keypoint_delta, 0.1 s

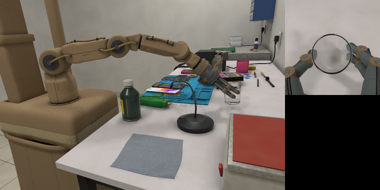R 299 221 637, 76 63 -15, -19 0 -98, 46, tips 0 -32 122, 10 29 123, -10 29 123. Camera 286, -2 32 95, 100 8 0

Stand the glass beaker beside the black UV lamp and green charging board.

R502513504499499486504499514t500517496i500486497m500486497
